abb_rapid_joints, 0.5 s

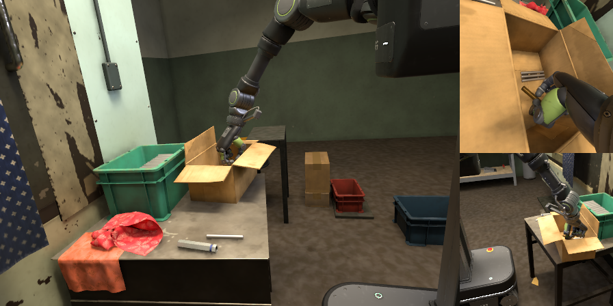R joints 108 41 5 73 7 -26 -80, 477 -335 565, -24 -15 -96, 79 54 -28, 1, tips 19 38 97, 22 60 96, 6 50 63, -12 47 57, -25 45 52. Torso joints 604. Camera 248 524 861, 26 -92 -28, -96 -24 -10
MoveAbsJ [108.2,41.3,4.9,72.6,7.2,-25.9,-79.8], vmax, fine, tool0;
g_MoveTo 1.0;
Set_thumb [18.6,37.9,97.1];
Set_index [22.2,59.8,96.3];
Set_middle [6.4,50.4,62.9];
Set_ring [-11.7,47.3,57.0];
Set_little [-25.3,44.8,51.9];
Set_torso [603.9];

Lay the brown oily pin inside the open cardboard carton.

MoveAbsJ [91.4,40.9,15.3,61.1,9.6,-24.7,-83.8], vmax, fine, tool0;
g_MoveTo 0.1;
Set_thumb [19.6,41.4,95.6];
Set_index [22.8,56.0,94.2];
Set_middle [6.4,50.5,62.9];
Set_ring [-11.7,47.4,56.9];
Set_little [-25.2,44.8,51.8];
